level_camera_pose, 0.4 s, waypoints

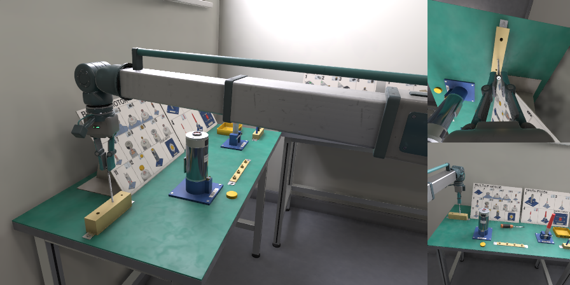R -275 342 737, 3 100 -1, -99 3 16, 8. Base. Camera 500, 1 35 94, 100 -2 0
R431585434503600499401503516008 B500500500

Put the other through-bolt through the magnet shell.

R433571435503600499401503516000
